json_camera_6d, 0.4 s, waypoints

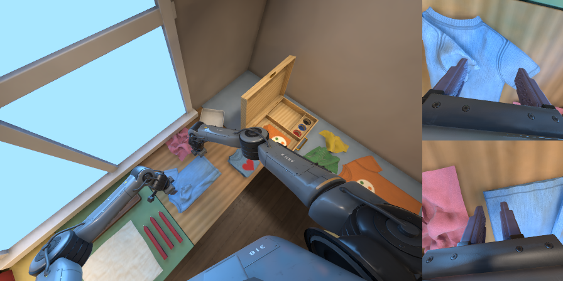R -74 86 926, 0 40 92, 70 66 -29, 28. L -238 267 820, 0 40 92, -70 -66 28, 81. Base. Head -25 67. Camera 952, 0 -40 -92
{"right": {"position": [-0.074, 0.086, 0.926], "rotation": [0.716, -0.642, 0.273, 0.698, 0.657, -0.286], "gripper": 0.028}, "left": {"position": [-0.238, 0.267, 0.820], "rotation": [-0.717, 0.638, -0.281, -0.697, -0.658, 0.285], "gripper": 0.081}, "base": [0.000, 0.000, 0.000], "head": [-0.429, 1.162]}

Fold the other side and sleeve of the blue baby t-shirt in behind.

{"right": {"position": [-0.074, 0.086, 0.926], "rotation": [0.716, -0.642, 0.273, 0.698, 0.657, -0.286], "gripper": 0.028}, "left": {"position": [-0.271, 0.238, 0.852], "rotation": [-0.717, 0.638, -0.281, -0.697, -0.658, 0.286], "gripper": 0.049}, "base": [0.000, 0.000, 0.000], "head": [-0.429, 1.162]}
